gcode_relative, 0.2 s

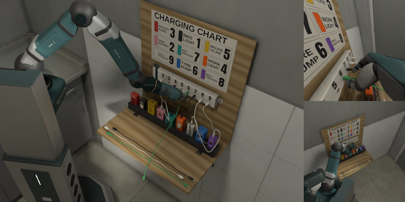R 190 -632 1079, 64 -50 -59, -64 -77 -4, 15, tips 15 26 124, 15 69 126, 6 43 71. Base. Camera -872 -634 1989, 73 10 -67, 14 -99 0

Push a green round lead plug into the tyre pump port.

G91 G1 X-22.9 Y18.5 Z7.2 A0.4 B4.8 C1.1 S14.5
M100 (middle) -0.4 -0.7 2.7
M100 (base) -0.2 0.0 -0.1
